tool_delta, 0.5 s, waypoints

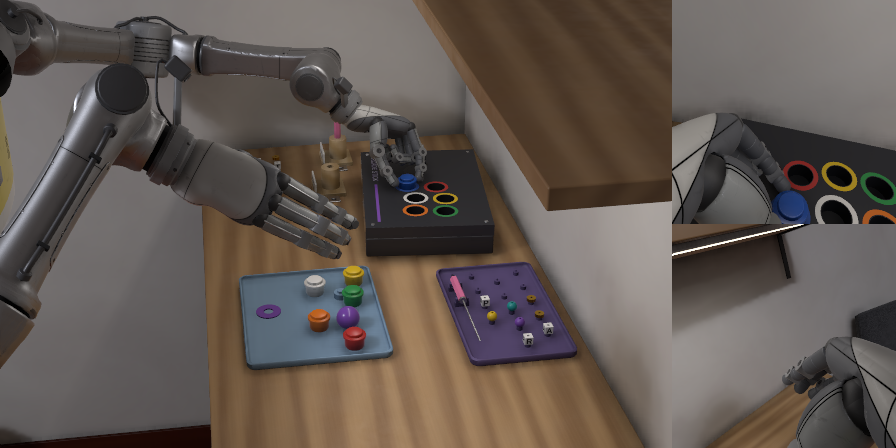R -48 557 1083, 56 66 50, 68 -2 -74, 104, tips 9 -10 133, 25 112 135, 7 113 135, -11 113 131. L 103 845 1763, 27 78 -57, -88 -4 -48, 20, tips 14 -25 134, 16 -73 135, 7 -48 73, -11 -44 65. Base. Camera 1680, -1 47 88, 100 2 0

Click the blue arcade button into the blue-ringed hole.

R500500500500500500500 L499500501500500500505t500503500i500495500m500500502r500501503 B500500500
